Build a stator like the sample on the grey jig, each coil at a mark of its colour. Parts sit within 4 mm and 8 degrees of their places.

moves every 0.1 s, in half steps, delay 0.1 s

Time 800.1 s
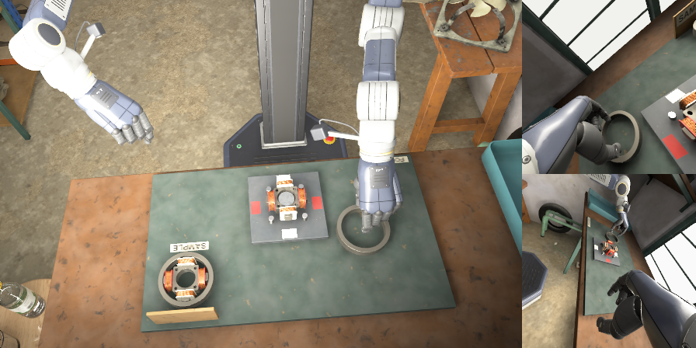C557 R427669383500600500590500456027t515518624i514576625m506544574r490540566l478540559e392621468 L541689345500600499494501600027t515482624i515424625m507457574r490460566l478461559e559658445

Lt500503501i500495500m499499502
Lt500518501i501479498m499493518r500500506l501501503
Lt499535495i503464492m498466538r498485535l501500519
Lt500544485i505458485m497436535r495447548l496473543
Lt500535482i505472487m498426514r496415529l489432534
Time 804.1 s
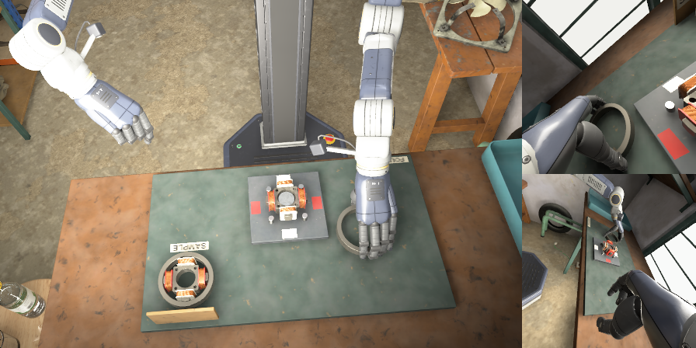C557 R427669383500600500590500456027t515518624i514576625m506544574r490540566l478540559e392621468 L541701345500600500494500600096t515503625i521386618m504385620r487388619l471391599e559658446

L494462504t500471502r501505502
L486440508i500517506r501506502
L468428513t499469501
L448430521
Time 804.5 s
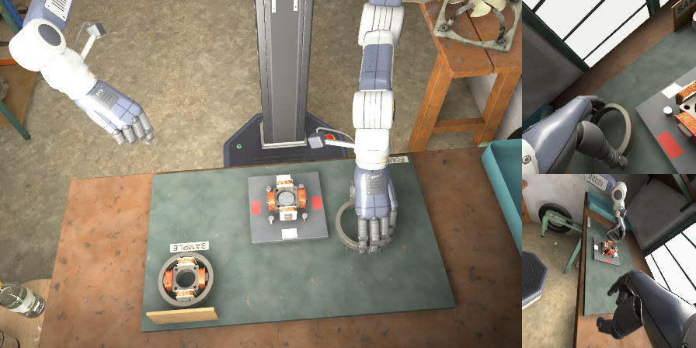C557 R427669383500600500590500456027t515518624i514576625m506544574r490540566l478540559e392621468 L540694345500600500494500600096t516504625i521387619m504386621r487390620l471394601e559658446

L430446527
L417466531
L411484534
L411494536
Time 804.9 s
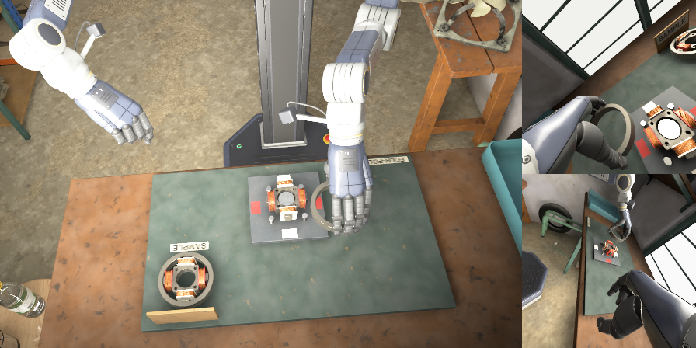C557 R427669383500600500590500456027t515518624i514576625m506544574r490540566l478540559e392621468 L525683351500600500494500600096t516503625i521387620m504386622r487390620l471395602e556657444

L421498533t498468501i499515504m501512502r502505502
L433500529
L452506521
L470510513r501507502
